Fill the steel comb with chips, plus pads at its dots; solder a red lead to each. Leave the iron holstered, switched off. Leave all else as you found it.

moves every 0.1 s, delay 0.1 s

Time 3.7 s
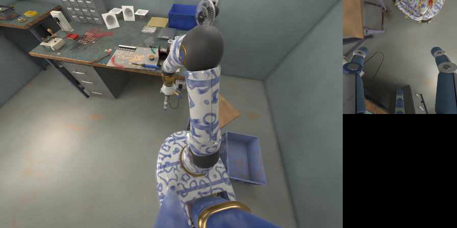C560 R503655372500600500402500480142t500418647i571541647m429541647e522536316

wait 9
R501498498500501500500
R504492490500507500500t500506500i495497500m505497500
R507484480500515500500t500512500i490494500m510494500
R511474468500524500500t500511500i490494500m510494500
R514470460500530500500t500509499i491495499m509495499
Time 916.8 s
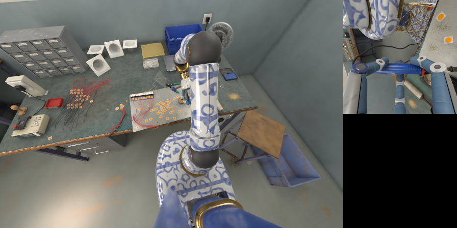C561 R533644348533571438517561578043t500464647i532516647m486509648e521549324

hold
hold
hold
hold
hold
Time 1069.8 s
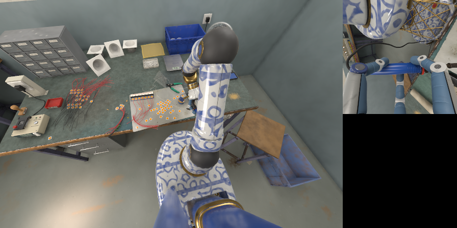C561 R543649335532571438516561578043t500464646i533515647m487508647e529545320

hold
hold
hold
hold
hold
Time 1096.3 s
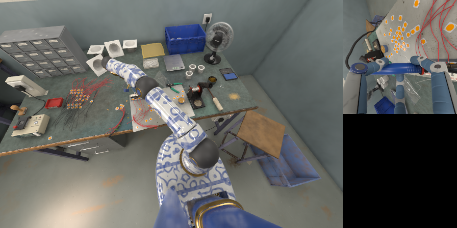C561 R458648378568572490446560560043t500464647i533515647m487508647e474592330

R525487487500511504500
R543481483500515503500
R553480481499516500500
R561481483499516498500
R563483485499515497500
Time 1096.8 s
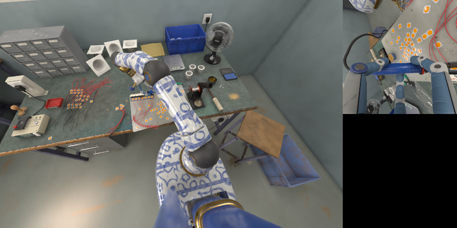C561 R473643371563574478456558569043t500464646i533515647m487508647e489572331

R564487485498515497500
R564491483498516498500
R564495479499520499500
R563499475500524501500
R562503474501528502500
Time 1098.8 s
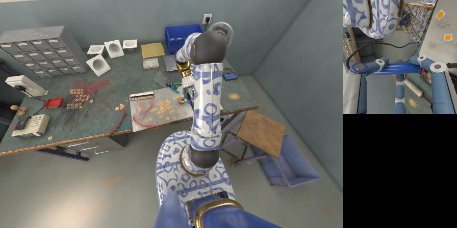C561 R534642350533571437517561578043t500464646i533515647m487508647e525549325

R500502501
R500504501
R500505501
R500503500
hold
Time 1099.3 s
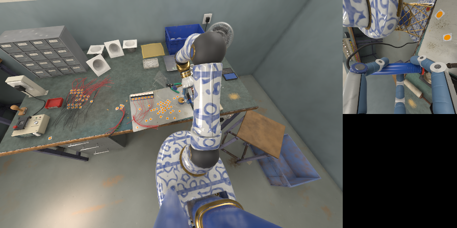C561 R534643350533571437517561577043t500464646i533515647m487508647e525550326

hold
R500500500
hold
hold
hold
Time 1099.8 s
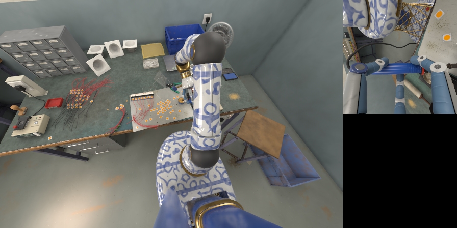C561 R534644350533571437517561578043t500464646i533515647m487508647e525550326

hold
hold
hold
hold
hold
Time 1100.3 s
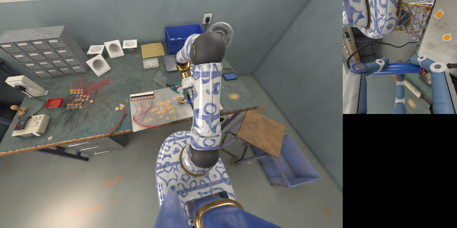C561 R534644350533571437517561578043t500464646i533515647m487508647e525550326

hold
hold
R501493498
R503488494
R510490483
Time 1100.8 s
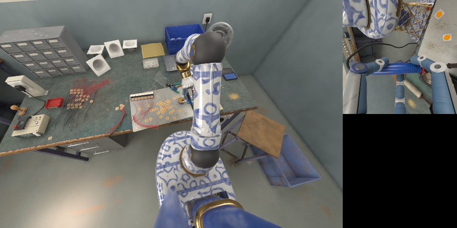C561 R534643350533571437517561578043t500464646i533515647m487508647e525550325

R517497473
R520507469
R518514472
R512519481
R506519491
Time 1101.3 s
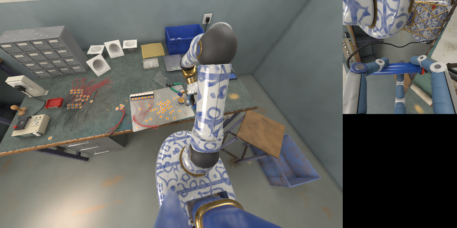C561 R541644338533571437517561578043t500464646i533515647m487508647e528544318

R502514497
R500508500
hold
R500501500
hold
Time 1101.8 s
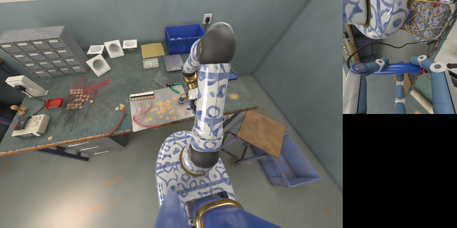C561 R543650335533571437517561577043t500464646i533515647m487508647e528545321

hold
hold
hold
hold
hold
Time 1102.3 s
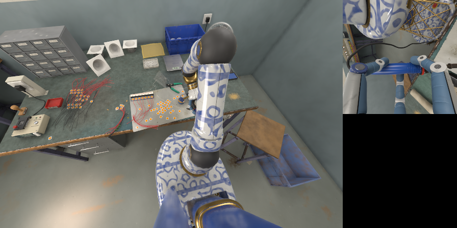C561 R543650335533571437517561578043t500464646i533515647m487508647e528545320

hold
hold
hold
hold
hold
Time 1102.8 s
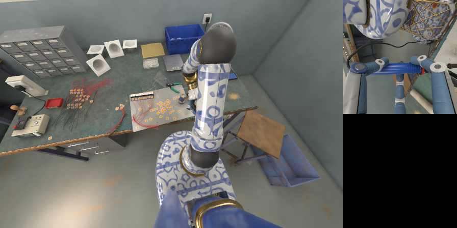C561 R543650335533571437517561578043t500464646i533515647m487508647e528545320

hold
hold
hold
hold
hold
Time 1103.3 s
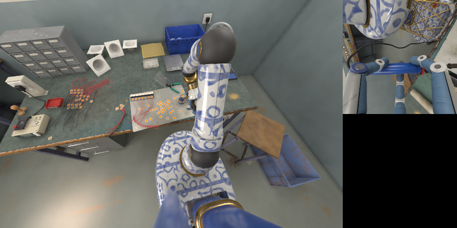C561 R543650335533571437517561578043t500464646i533515647m487508647e528545320

hold
hold
hold
hold
hold
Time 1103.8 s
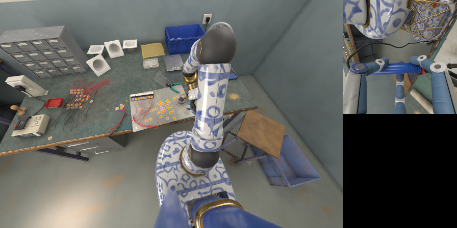C561 R543650335533571437517561578043t500464646i533515647m487508647e528545320

R499498500500499500500
R498488501502495501500
R494478504504490503500
R481475513502485502500
R467479522499482500500
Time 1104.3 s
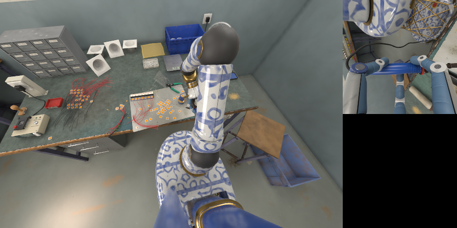C561 R542646336535573442510559580043t500464646i533515647m487508647e527542316

R457485528498482498500
R456488528498484498500
R455492528499485498500
R455495529499486499500
R455498528499485499500
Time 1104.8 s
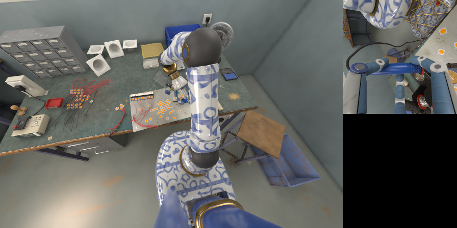C561 R522638350552572454487560579043t500464646i533515647m487508647e517545319

R455501528500484500500
R456505528501484502500
R457509528502484503500
R457513527502484504500
R457515527501484504500
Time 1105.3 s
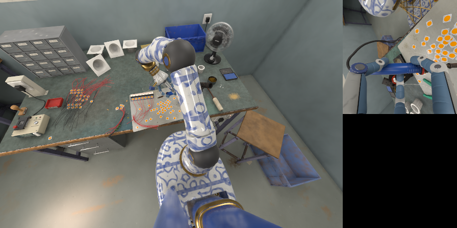C561 R502638364562572468467560573043t500464646i533515647m487508647e504556326

R457516526501485503500
R458516525501486501500
R463514521501489498500
R472510515500492496500
R485506508500495497500
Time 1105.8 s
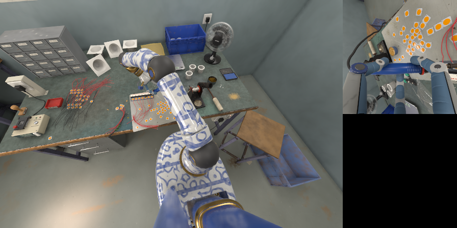C561 R480646378565575485447558562043t500464646i533515647m487508647e489572332

hold
hold
hold
hold
hold
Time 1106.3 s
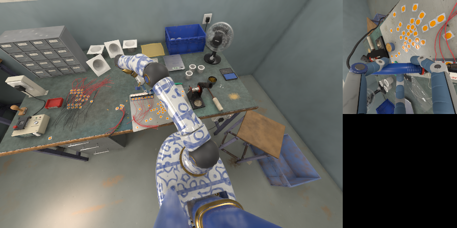C561 R474648381568572489446560559043t500464646i533515647m487508647e485578332

hold
hold
R501500500
R502502500
R502502500
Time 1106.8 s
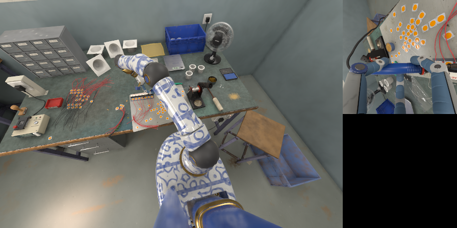C561 R474648381568572489446560559043t500464646i533515647m487508647e485578332

R501502500
hold
hold
hold
hold
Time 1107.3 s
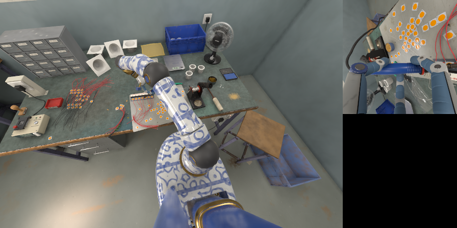C561 R475649381568572489446560559043t500464646i533515647m487508647e486578332

hold
hold
hold
hold
hold
